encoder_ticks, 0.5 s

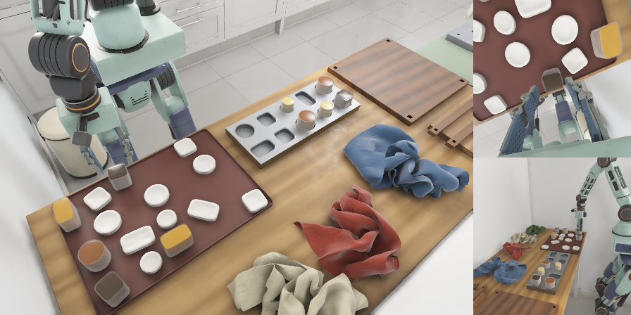R joints 10 23 -26 126 17 35 -35, 350 -200 94, -1 1 -100, -21 -98 0, 56. Torso joints 399. Base. Camera 868 -256 669, -48 40 -78, 62 79 2
2157,2307,1757,3483,2242,2445,1647,56,399,0,0,2048

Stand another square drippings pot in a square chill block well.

2164,2321,1764,3486,2250,2424,1639,56,400,0,0,2048
